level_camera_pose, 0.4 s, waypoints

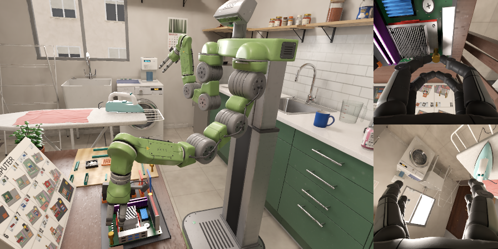R -125 143 1651, -45 62 65, -54 39 -75, 126, tips 18 -74 147, 18 74 147, -18 74 147, -18 -74 147. L -209 541 572, -16 99 -5, 26 -1 -97, 12, tips 19 14 147, 18 -14 146, -18 -6 143, -18 6 143. Base. Camera 1381, 1 34 94, 100 -4 0
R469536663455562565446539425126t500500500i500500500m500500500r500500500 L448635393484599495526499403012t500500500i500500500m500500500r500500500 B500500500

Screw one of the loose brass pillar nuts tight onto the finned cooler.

L449635397486599510438499422000t500491496i500513495m500505498r500494498
